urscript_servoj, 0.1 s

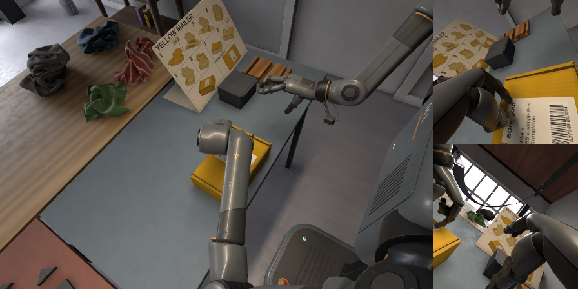R joints 33 98 -91 133 -59 -56 137, 442 -239 165, 61 7 -79, 78 10 61, 96, tips 17 -13 122, 29 101 125, 6 107 125, -13 41 66. L joints 34 28 -54 105 40 -60 7, 519 -54 90, 2 -3 -100, -51 86 -4, 5, tips 17 -31 123, 25 -62 125, 6 -44 75, -13 -40 67. Torso joints 729. Base. Camera 230 311 794, 37 -41 -83, -83 -55 -10
servoj([0.5682, 1.7083, -1.5955, 2.3279, -1.0264, -0.9764, 2.3917]) # right
rq_move(0) # right
set_thumb([0.017, -0.013, 0.122]) # right
set_index([0.029, 0.101, 0.125]) # right
set_middle([0.006, 0.107, 0.125]) # right
set_ring([-0.013, 0.041, 0.066]) # right
servoj([0.5920, 0.4966, -0.9346, 1.8313, 0.6964, -1.0408, 0.1147]) # left
rq_move(241) # left
set_thumb([0.017, -0.031, 0.123]) # left
set_index([0.025, -0.062, 0.125]) # left
set_middle([0.006, -0.044, 0.075]) # left
set_ring([-0.013, -0.040, 0.067]) # left
set_torso([0.729])
set_base([0.000, 0.000, 0.0000])

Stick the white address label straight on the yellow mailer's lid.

servoj([0.5699, 1.7076, -1.5944, 2.3266, -1.0233, -0.9736, 2.3911]) # right
set_thumb([0.017, -0.012, 0.122]) # right
set_index([0.030, 0.106, 0.123]) # right
servoj([0.5901, 0.4947, -0.9367, 1.8248, 0.6962, -1.0353, 0.1122]) # left
rq_move(230) # left
set_thumb([0.016, -0.026, 0.124]) # left
set_index([0.025, -0.065, 0.125]) # left
set_base([0.000, 0.000, -0.0002])
